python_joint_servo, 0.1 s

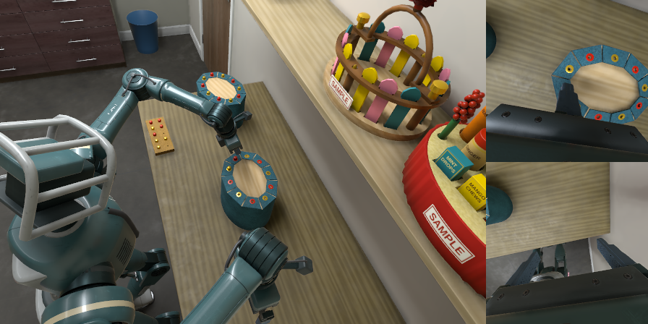R joints -14 140 38 91 -41 100 -151, 385 -288 413, 0 0 -100, 0 -100 0, 110. L joints 114 47 -107 97 -89 76 -130, 546 235 209, 33 0 -94, 1 -100 0, 0. Torso joints 344. Base. Camera 263 -437 1080, 26 56 -79, 94 -33 7
right.servo_j([-0.240, 2.439, 0.659, 1.595, -0.711, 1.750, -2.628])
right.gripper.move(0.110)
left.servo_j([1.990, 0.817, -1.872, 1.689, -1.547, 1.324, -2.275])
left.gripper.move(0.000)
torso.move(0.344)
base.move(0.000, 0.000, 0.000)

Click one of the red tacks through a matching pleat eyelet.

right.servo_j([-0.240, 2.438, 0.659, 1.596, -0.711, 1.749, -2.628])
left.servo_j([1.980, 0.827, -1.877, 1.710, -1.562, 1.312, -2.262])
left.gripper.move(0.034)
